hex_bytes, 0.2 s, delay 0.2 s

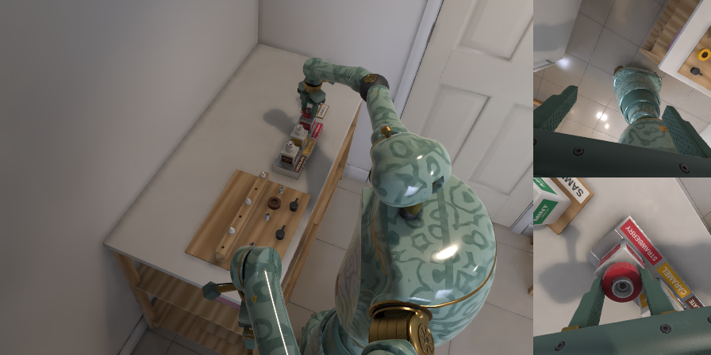R 202 1167 1295, -1 100 0, 61 0 -79, 46. L 2 884 347, 0 100 0, 15 0 99, 110. Base. Camera 1292, 2 77 63, 100 -3 0

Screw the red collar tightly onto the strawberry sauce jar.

7FF802805807813BB3A42800800800800800800000800800800
